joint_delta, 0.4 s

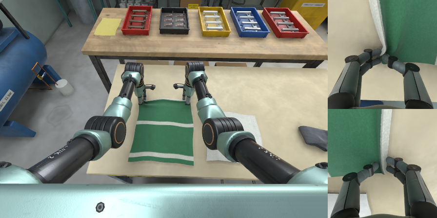R joints 40 -11 49 -7 -89 9, 609 -127 818, 0 3 -100, 100 -3 0, 16, tips 0 -17 145, 12 16 147, -12 16 147. L joints 41 -11 46 -7 -87 6, 611 124 813, 0 -2 -100, -100 3 0, 0, tips 0 7 140, 12 -10 143, -12 -10 143. Torso joints 762. Base. Head 0 58. Camera 122 0 1509, 53 0 -85, 0 -100 0

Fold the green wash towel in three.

R481497525495494498486t500507501i500492500m500492500 L483499520497494498500t500484492i500516493m500516494 B500500500
